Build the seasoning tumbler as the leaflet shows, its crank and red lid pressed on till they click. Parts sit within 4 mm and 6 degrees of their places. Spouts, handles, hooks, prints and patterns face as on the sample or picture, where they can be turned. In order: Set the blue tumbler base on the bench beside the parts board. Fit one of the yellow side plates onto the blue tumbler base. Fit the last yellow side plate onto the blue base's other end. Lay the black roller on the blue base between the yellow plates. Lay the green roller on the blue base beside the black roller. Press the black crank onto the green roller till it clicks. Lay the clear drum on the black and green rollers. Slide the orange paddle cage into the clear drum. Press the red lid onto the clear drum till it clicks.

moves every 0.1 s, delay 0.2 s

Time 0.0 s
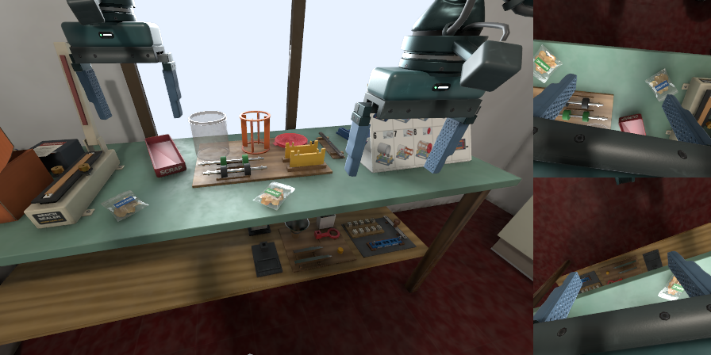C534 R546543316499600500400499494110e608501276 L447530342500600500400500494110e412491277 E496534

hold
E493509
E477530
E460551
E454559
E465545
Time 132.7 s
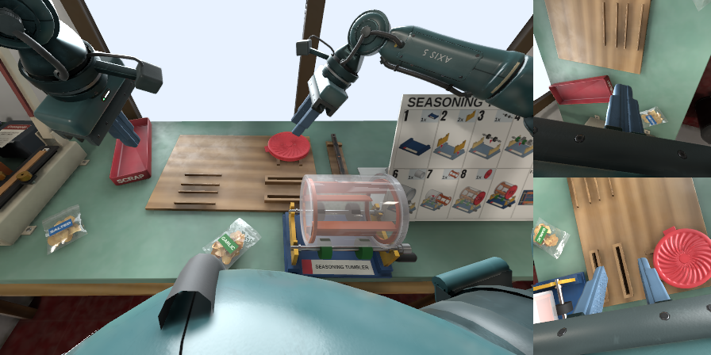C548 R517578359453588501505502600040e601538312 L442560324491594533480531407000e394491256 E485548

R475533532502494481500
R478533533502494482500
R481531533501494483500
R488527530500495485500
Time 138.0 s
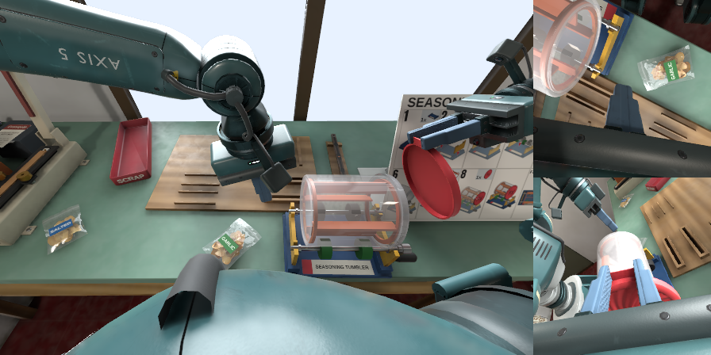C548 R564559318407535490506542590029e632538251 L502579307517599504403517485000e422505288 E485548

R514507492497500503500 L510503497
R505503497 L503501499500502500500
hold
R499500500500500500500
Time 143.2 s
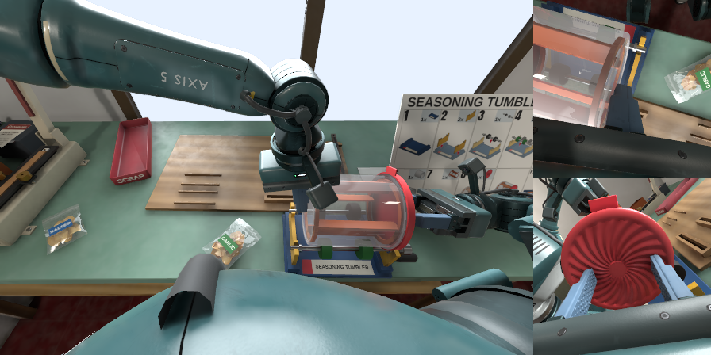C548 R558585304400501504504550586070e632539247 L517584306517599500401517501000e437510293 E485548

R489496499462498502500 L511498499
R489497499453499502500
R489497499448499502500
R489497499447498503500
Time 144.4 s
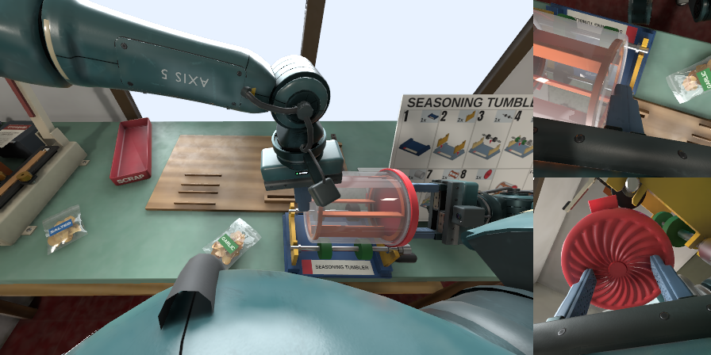C548 R558585303400501503499574433070e631531252 L517583306517599499401517501000e437510293 E485548

R489496501455500502500
R490498501465500502500
R493499501479500502500 L509500497
R495500501 L506502497
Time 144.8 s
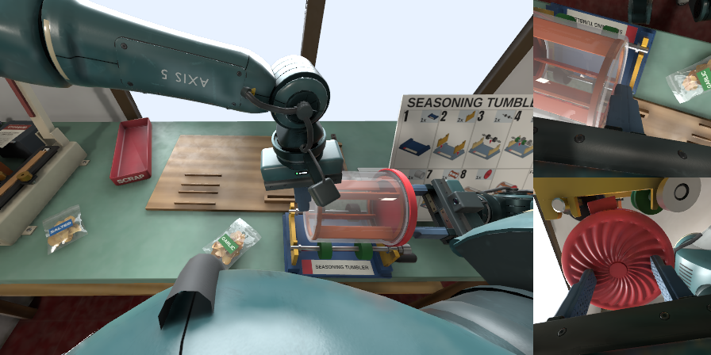C548 R558585303400501502498514401070e631529255 L517583306517599499401517501000e437510293 E485548

R496501501 L504502498
R498501501 L502502498
R499501501 L501502498
R500501501 L500501499
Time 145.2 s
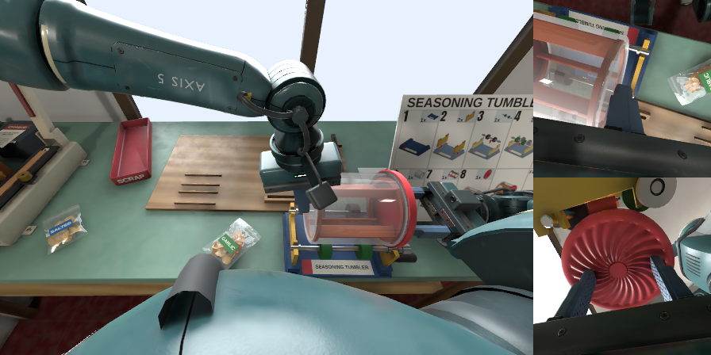C548 R558585303400500502498497400070e631529257 L518584305519598499402519501000e436511293 E485548

hold
hold
L501500499
hold
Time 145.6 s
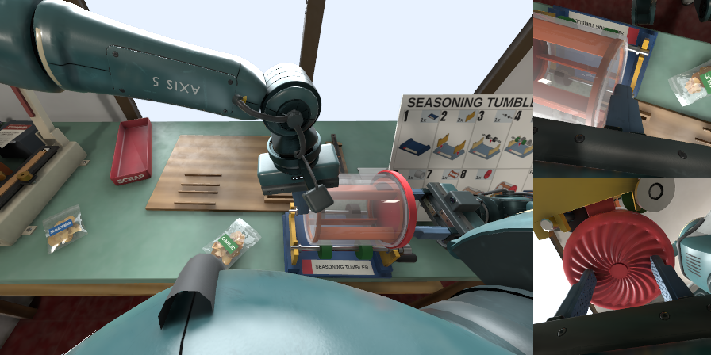C548 R558586303400500502498496400070e631529257 L517584305520598500402520502000e435511293 E485548

hold
R501500500 L501501498
R502501499 L500501497
R509500500 L493499498
R518498500 L486494499
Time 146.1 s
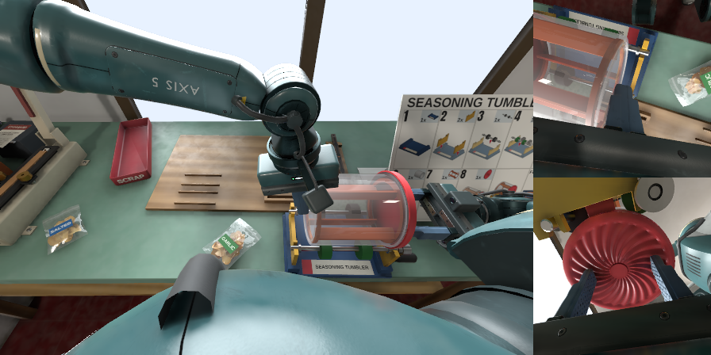C548 R558586303400500502498496400070e631529257 L517584305521598500402521502000e435511293 E485548

R526493500 L481482500
R531489500e500494486 L481471500
R530489500e500495487 L481465501
R524492499e499494494 L481465501500500500540
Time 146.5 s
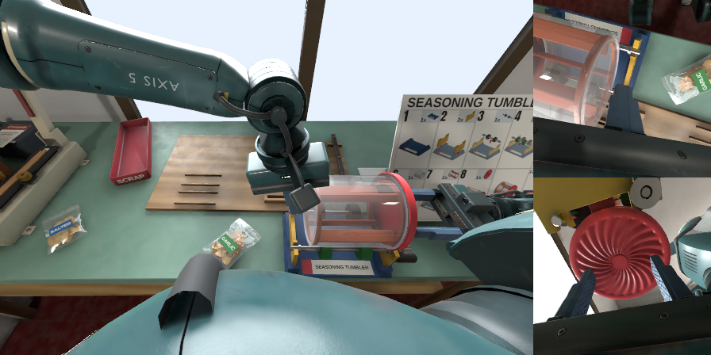C548 R565585302400500503497496400070e631527255 L512581304521598500402521502000e429509291 E485548

R513495500e499495499 L483470501
Re500499498 L487477500
L493487500
hold
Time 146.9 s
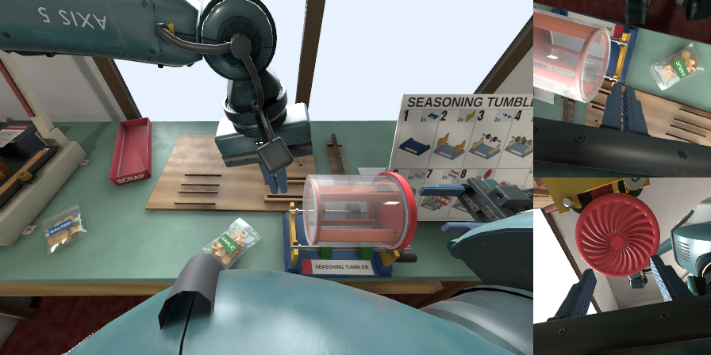C548 R575581302400500503497495400070e630525252 L505567305521598500402521502008e421504287 E485548

hold
hold
hold
hold
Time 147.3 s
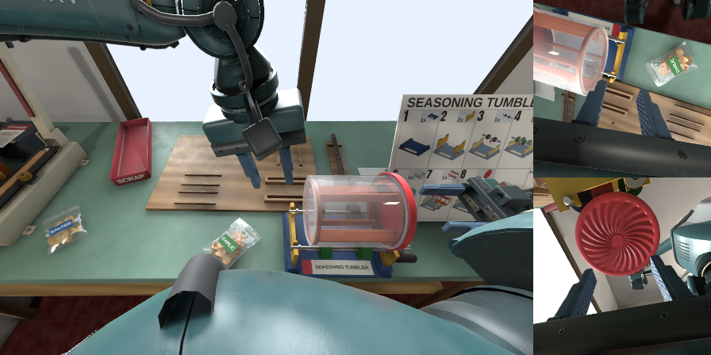C548 R575581302400500503497496400070e631525251 L503564304521598500402521502040e419503285 E485548

hold
hold
hold
hold
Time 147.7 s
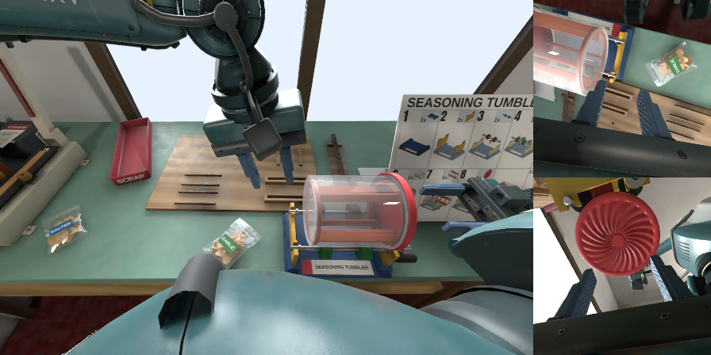C548 R575581302400500503497496400070e631525251 L503564304521598500402521502040e419503285 E485548

hold
hold
hold
hold
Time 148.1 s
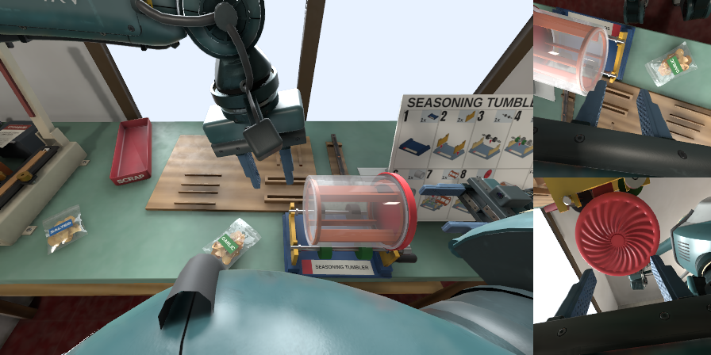C548 R574581302400500503497496400070e631525251 L503564304521598500402521502040e419503285 E485548

done
